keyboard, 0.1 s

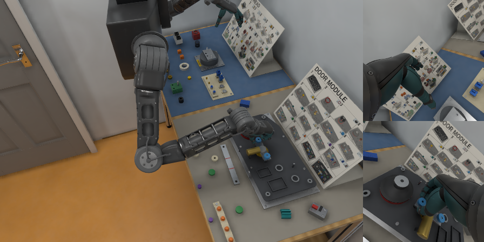R 242 1007 717, 0 100 0, 92 0 40, 29, tips 14 24 125, 23 68 125, 6 69 125, -10 40 66. L 172 843 1312, 0 100 -1, -100 0 9, 96, tips 15 12 123, 21 -106 124, 4 -106 125, -13 -107 122. Base. Camera 1097, -6 77 64, 100 8 0

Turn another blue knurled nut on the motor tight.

R> a1 f1 w1 q11 x1
